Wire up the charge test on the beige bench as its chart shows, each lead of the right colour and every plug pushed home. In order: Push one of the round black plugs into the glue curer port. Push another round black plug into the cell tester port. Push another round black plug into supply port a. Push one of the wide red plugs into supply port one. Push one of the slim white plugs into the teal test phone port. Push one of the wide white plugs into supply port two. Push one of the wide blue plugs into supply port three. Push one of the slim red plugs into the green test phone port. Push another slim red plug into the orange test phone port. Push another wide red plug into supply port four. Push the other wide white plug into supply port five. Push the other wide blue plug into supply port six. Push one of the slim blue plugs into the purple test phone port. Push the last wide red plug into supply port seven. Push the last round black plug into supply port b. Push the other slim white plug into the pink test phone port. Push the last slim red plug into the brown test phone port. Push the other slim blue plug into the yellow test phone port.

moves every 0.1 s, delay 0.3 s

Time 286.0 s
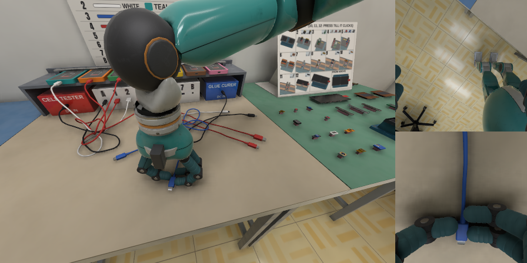C539 R487565289500600500600500496006t500488627i512510628m488513629e547491332 L399441213500600500570500571126t500575645i512426647m488426647e433402149 E454539

R500498500t500514491i500489495m500486493
R500495500
R500489500t500515490i500489494m500485492
R500483500
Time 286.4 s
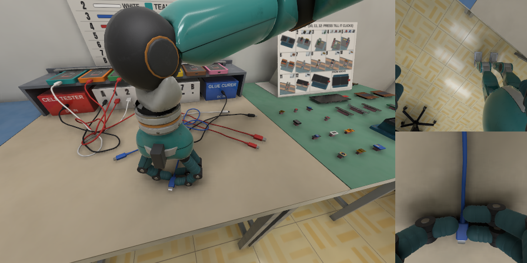C539 R487565289500600500600500496006t500489628i512510629m488513630e547490332 L399442213500600500570500571126t500575645i512426647m488426647e433402149 E454539

R500480500
R500480500
R500483500
R500487500
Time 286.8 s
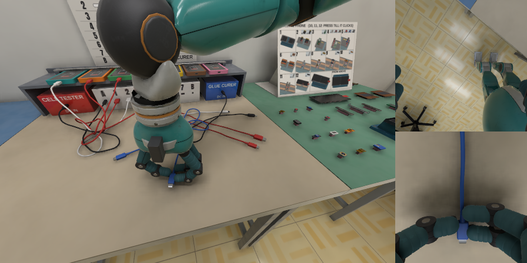C539 R487560289500600500600500496005t500489628i512509629m488513630e547488333 L399441213500600500570500571126t500575645i512426647m488426647e433402149 E454539

R500492500
R500496500
hold
hold
